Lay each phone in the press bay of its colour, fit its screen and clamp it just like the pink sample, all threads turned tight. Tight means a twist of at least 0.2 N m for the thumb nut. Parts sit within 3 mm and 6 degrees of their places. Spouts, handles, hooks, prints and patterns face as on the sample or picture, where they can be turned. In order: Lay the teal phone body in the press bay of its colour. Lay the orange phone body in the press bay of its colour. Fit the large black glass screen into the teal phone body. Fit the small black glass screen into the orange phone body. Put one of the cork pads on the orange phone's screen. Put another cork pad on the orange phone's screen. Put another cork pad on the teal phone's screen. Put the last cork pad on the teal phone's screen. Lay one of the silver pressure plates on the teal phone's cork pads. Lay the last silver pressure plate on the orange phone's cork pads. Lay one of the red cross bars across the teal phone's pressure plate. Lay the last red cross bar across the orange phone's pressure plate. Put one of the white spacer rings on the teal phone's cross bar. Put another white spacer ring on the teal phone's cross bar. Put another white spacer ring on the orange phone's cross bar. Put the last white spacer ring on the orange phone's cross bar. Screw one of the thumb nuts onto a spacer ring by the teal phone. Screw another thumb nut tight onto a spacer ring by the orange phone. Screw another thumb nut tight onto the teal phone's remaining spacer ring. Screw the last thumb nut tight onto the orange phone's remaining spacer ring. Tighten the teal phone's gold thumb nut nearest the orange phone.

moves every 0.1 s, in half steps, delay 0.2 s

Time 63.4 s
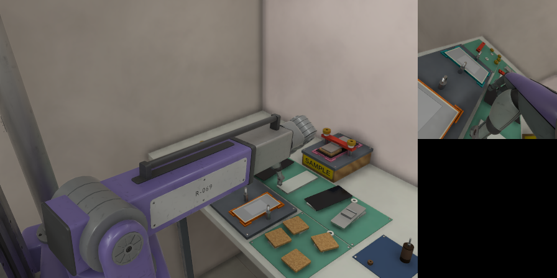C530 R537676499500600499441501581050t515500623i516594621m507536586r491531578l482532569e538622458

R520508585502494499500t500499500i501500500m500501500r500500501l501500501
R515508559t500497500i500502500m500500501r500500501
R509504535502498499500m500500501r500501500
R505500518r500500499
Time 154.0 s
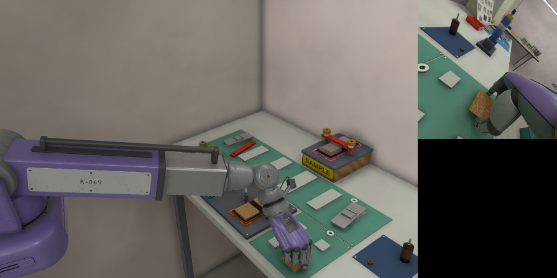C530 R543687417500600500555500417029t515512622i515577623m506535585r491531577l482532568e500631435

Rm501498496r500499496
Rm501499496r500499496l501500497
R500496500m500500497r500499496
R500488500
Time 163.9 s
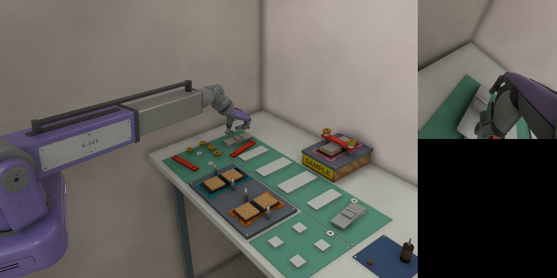C530 R518681575499600500587501549022t516520605i516577605m506537587r492531578l482532571e479626539

R499526498
R499530498
R499528498t500503499i500496500
R499518498t501504499i501495500
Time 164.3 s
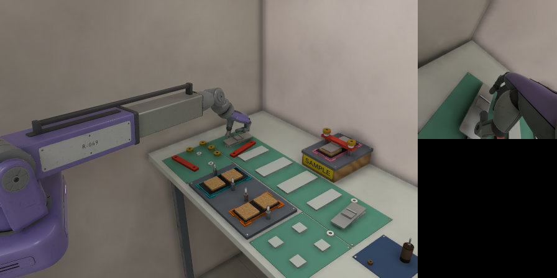C530 R517686575499600500587501549022t516520605i516577605m506537587r492531578l482532571e479631539

R498508497t501504499i501495500
R499502496t501504499i501495500
Ri500495500
R499502498t500503500i500495500
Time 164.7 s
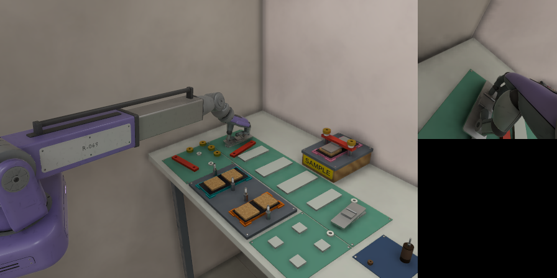C530 R518688575500600500587500549016t517524604i517572605m506537587r492531578l482532571e479633539

Rt500498500i499500500
Rt500501499i500498499m500499499r500500498l501500499
Rt500504499i501496499m500498496r500499496l501499496
Rt500504499i501496499m500498496r500499496l502499496
Rt500504499i501495499m500498496r500499496l502499496
Rt500504499m500498496r500499496l502500496
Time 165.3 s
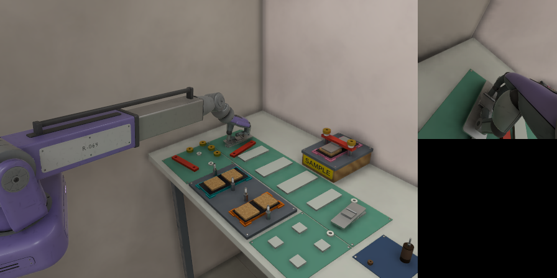C530 R518688575500600500587500549012t517525604i518569604m506536585r492531577l482532569e480633539

Rm500499496r500499496l501499496
Rm501499496r500499496l501499496
R498494497m501499496r500499496l501499496
R498486494m500499496r500499496
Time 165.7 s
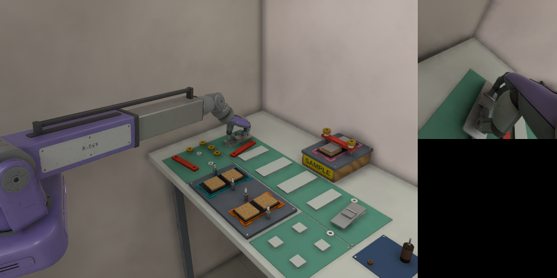C530 R518688575500600500587500549010t517526604i518568604m506533580r492530572l484531563e480633539

R496472483m500499496r500499496
R491462465m500499496r500499496l500501499
R484460432500498500500
R476464403500496500500m500500497r500500497l500501499
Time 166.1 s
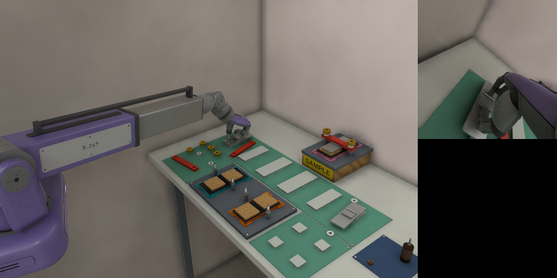C530 R517686574499600500587501549010t517526604i518568605m507532575r492528568l484530559e479631538

R471468385500496500500
R470468378500496500500
R469468377500496500500
R469468377t501504498m500501499r500501498
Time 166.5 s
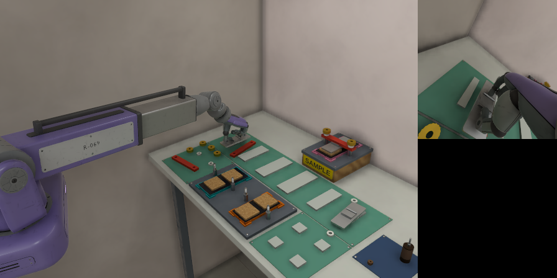C530 R513679556500600500586500550009t517526605i518568605m507532571r492528566l483531557e474625520

R469472374498496501500
R470478376
R471492380500496500500
R472508389
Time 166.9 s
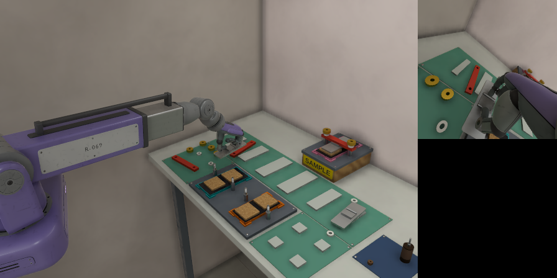C530 R507673531500600500585500553009t518526604i518568605m507533570r492529565l483531557e467619496

R477528412498498501500
R486538440498498501500
R494534466
R497522481
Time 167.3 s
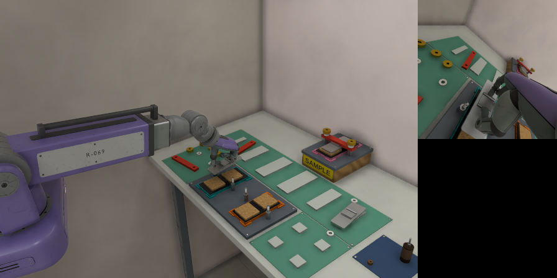C530 R501676507500600500584500555010t518526604i518568605m507533570r492529565l483531557e460622474

R499512491
R498506494
R498502497
hold
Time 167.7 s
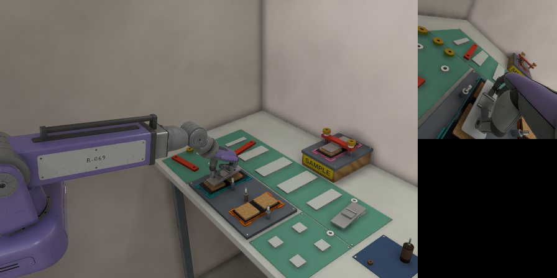C530 R501681504500600500584500555010t518526604i518568605m507533570r492529565l483531557e459625472

hold
hold
R501508497
R501516497t500503499i500496499
R501514497t500501500i500499500r500500499
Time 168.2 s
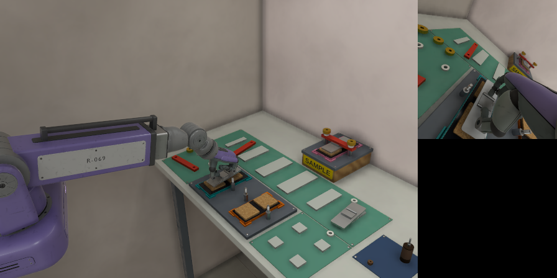C530 R501681504500600500584500555010t518526604i518568605m507533570r492529565l483531557e459625472

Rt500499501i500502501r500499500
Rt500499500r499500500
Rt500498500i500503501r500501500
Rt500498500
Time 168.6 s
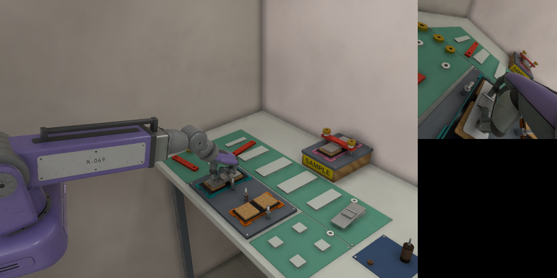C530 R501683504500600500584500555009t518526605i518567604m507533570r493528565l483531557e459627472

Rt499496500i499504500r500500499
Rt499495501i499506500m500500505r500500503l500500503
Rt499497501m500501510r499500503l499500505
Rm500502511r499502509l499501509
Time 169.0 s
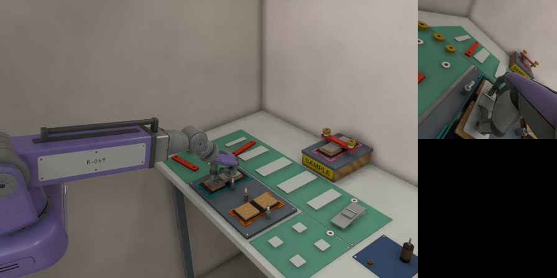C530 R501684504500600500584500555014t518523604i518571605m507533570r493529565l483531557e459627472

Rm499503510l500500506
Rm499502507r499501506l500501503
Ri500499500r500501503l500501502
Rm500501502r500501503l500501505
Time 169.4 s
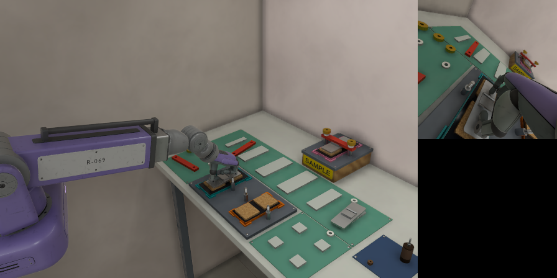C530 R501684504500600500584500555020t517520605i517576605m507535582r492530574l482531565e459627472

Rl500501505
hold
hold
R507480493500498500500t500499500i500501500
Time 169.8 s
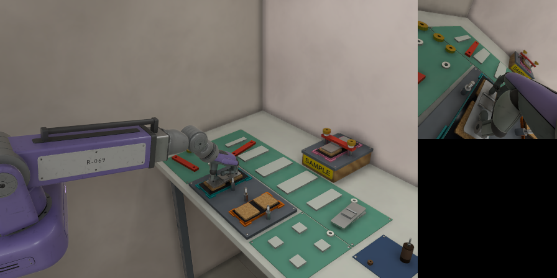C530 R501684504500600500584500555020t517520605i517575605m506536586r491532578l482532569e459627472

R520460487
R546452472500498500500
R574456456500498500500
R596472446500496500500
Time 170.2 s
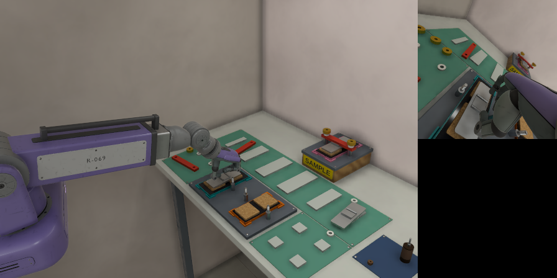C530 R503679502500600500583501556021t517520605i517576605m506536586r491532578l482532570e461624471

R606490439500496500500
R609504437500496500500
R613506435502496499500
R611506436501496497500
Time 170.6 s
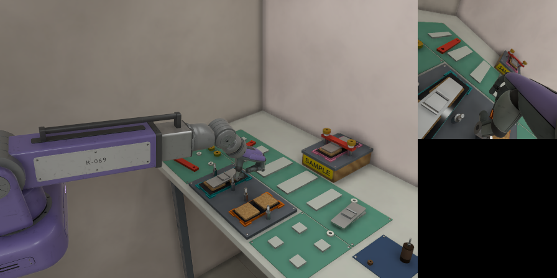C530 R523674491499600500582501558022t517520606i517576605m506536586r491532578l482532570e478620463

R609506437499496498500
R609508437499496498500
R608508438500496500500
R609506437499496498500
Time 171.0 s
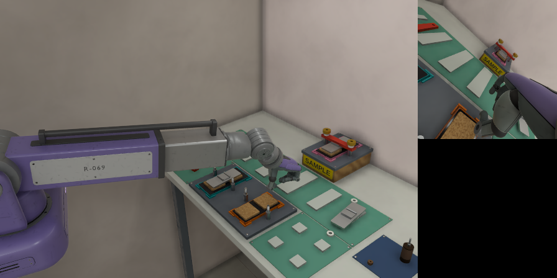C530 R547676479499600500580501561022t517520606i517576605m506536586r491532578l482532570e501622453

R609506437499496498500
R605508438501496497500
R598508442502496499500
R584506449500496500500
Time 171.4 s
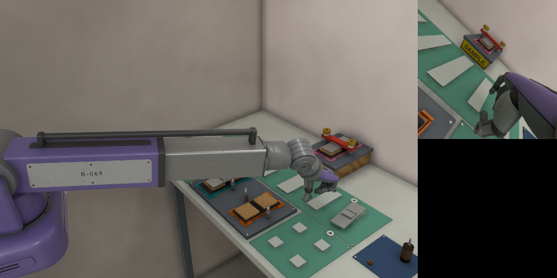C530 R573678465499600500577501564022t517520606i517576605m506536586r491532578l482532570e529624440

R564504462
R539502476
R523502485
R512500492
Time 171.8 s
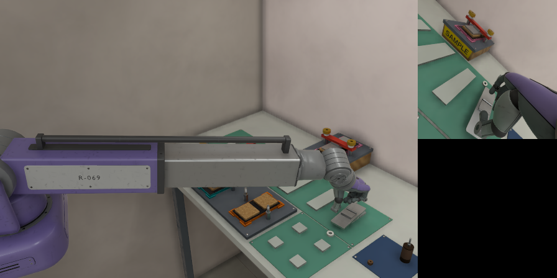C530 R587680456499600500576501565022t517520606i517576605m506536586r491532578l482532570e544626433

R507498496
hold
R499498498
hold
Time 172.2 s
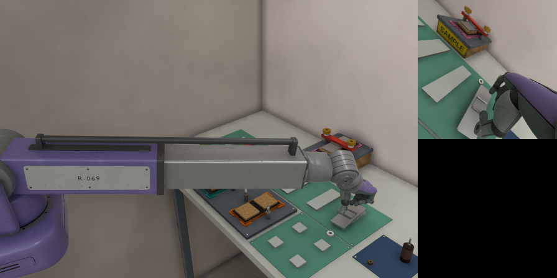C530 R589680455499600500576501565022t517520606i517576605m506536586r491532578l482532570e546626432

hold
R498498501500498500500
hold
R499498498
hold
R499504498
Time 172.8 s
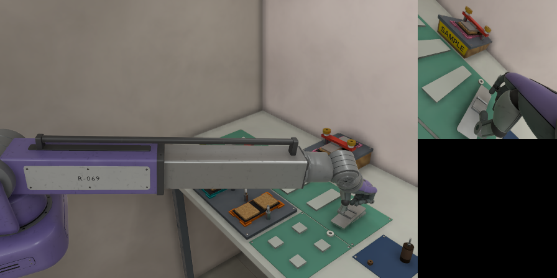C530 R589680455499600500575501566022t517520606i517576605m506536586r491532578l482532570e546626432

R498516501
R498526501501500497500
R498530501
R497528499t500503499i500497500
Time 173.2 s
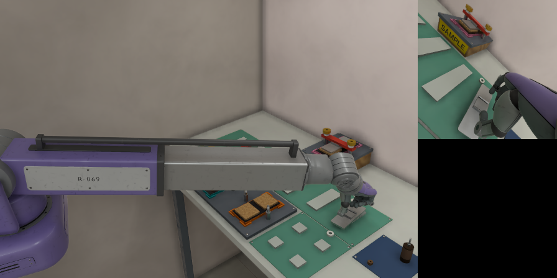C530 R589684456500600500576500566022t517520606i517576605m506536586r491532578l482532570e546629432

R497520499t500504498i500495500
R499510498t500504499
R499504498t500504499i500495500
Rt501504500i501495500
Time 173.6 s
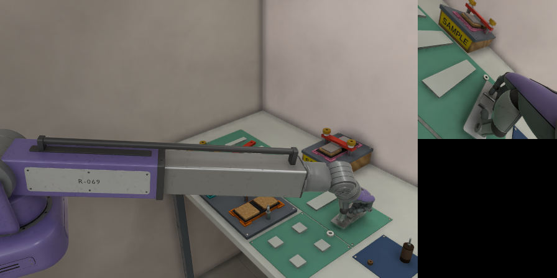C530 R589688456500600500575500566017t517523604i517572605m506536586r491532578l482532570e546633432

hold
Rt500500501i500500501
Rt500501500i500498499m500500499r500499498
Rt500503499i500495498m500498496r500499496l501499496
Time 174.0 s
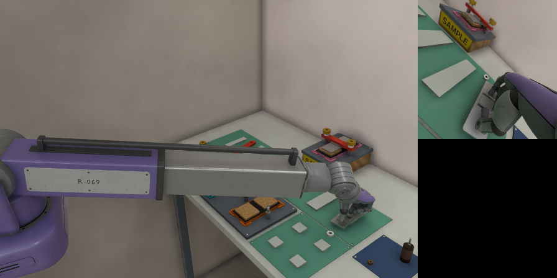C530 R589688456500600500576500566012t517525604i518569605m506536586r491532578l482532570e546634432

Rm500498496
Rt500504499i501494499m500498496r500499496l502499496
Rm500498496r500499496l501500496
Rm500499496r500499496l501499496
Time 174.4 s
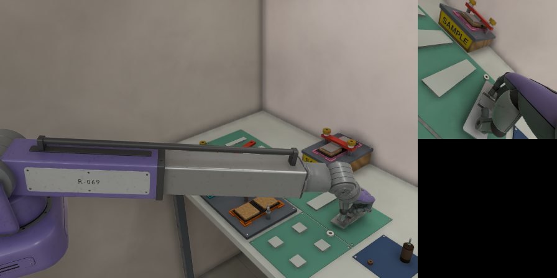C530 R589688456500600500576500566011t517526604i517569605m506534582r492531575l483531566e546634432

R497500499m500499496r500499496l501499496
R497494499i501494498m501499496r500499496l501500496
R494484499m501499496r500499496
R479470502t500505498m500499496r500499496l500500498
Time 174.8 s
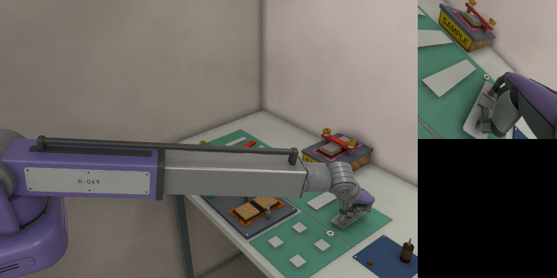C530 R589688456500600500576500565010t517526604i518569605m506533578r492529571l484530561e546634432

R458458506500502500500m500499496r500499496l500500498
R423456515500504500500
R393462520500506500500m500500497r500500497
R376462522500508500500
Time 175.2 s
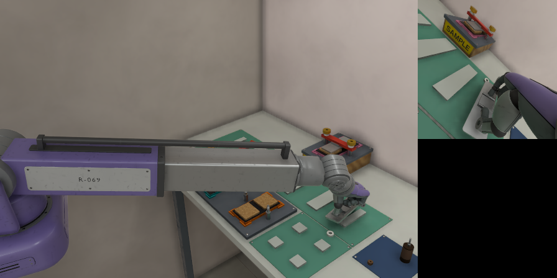C530 R583682457500600500576500565009t517526604i518568605m507532573r492528567l484531557e542629433

R371464523499508503500
R370464524499508503500m500501499r500501497
R371468523500508500500
R371482523500508500500
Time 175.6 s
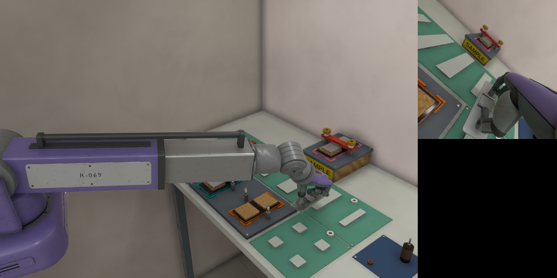C530 R555674462500600500580500560009t517526604i518568605m507532570r492528565l483531557e510621438

R377500521501506502500
R400522519499504503500
R427538513499504503500
R457538507
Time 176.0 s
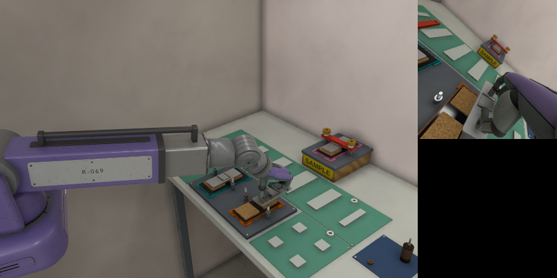C530 R533673466500600500583500556010t517526604i518568605m507533570r492529564l483531556e490619441

R478526503
R491514501
R494508499
hold
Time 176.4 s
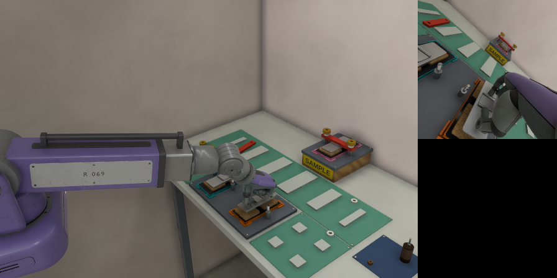C530 R524680468499600499584501555010t517526604i518568605m507533570r492529564l483531556e480624443

hold
hold
R502504499500502500500
R502512499
R501514497500502500500
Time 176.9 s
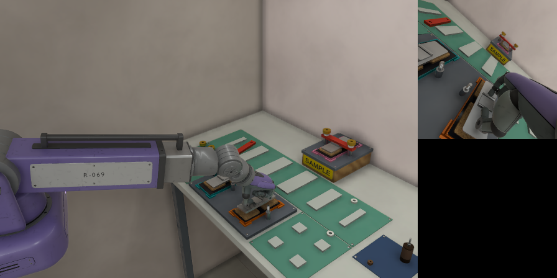C530 R524681468499600499584501555010t517526604i518568605m507533570r492529564l483531556e479625443

R501510497t500504498i500496498
Rt500501499i500499499r500500499
R499500498t500499500i500501500r500500501l501500500
Rr499500500l500500499
